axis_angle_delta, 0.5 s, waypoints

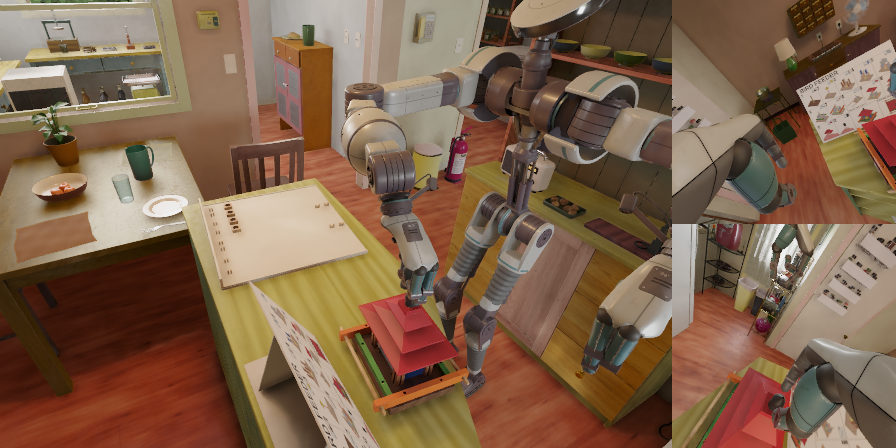R 680 322 252, 0 0 -100, 19 98 0, 16, tips 21 33 153, 23 83 155, 9 54 92. L 580 633 347, 0 0 -100, -98 -20 0, 15, tips 21 -33 153, 23 -83 155, 8 -54 93. Base. Camera 1108 766 822, -40 -72 -56, -88 47 2

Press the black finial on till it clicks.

right position: -4.0 -5.3 4.7; thumb: 0.0 0.0 0.0; index: 0.0 0.0 0.0; middle: 0.0 0.0 0.1
left position: 0.0 0.0 0.0; gripper: 1.5; thumb: 0.0 0.0 0.0; index: 0.0 0.1 0.0; middle: 0.0 0.0 0.0
base: 0.0 0.0 0.0
